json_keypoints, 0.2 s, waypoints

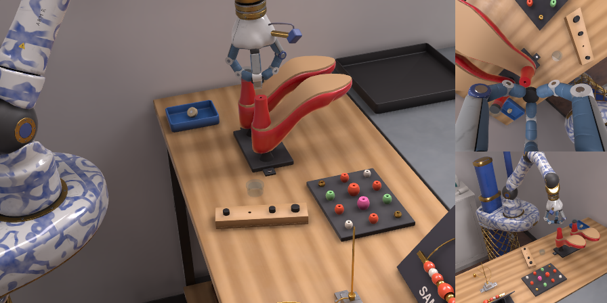R 534 -142 208, 4 0 -100, -99 10 -4, 20, tips 0 -18 131, 16 9 131, -16 9 131. Camera -219 -1166 857, 46 71 -54, 81 -58 -7
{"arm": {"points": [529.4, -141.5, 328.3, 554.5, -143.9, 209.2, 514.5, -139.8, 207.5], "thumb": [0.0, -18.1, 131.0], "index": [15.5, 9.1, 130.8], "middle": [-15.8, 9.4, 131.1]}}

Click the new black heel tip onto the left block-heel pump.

{"arm": {"points": [545.4, -134.1, 315.2, 559.1, -132.7, 195.3, 533.2, -130.0, 195.2], "thumb": [0.0, -2.1, 119.0], "index": [-6.5, -3.9, 109.8], "middle": [6.3, -5.6, 109.1]}}
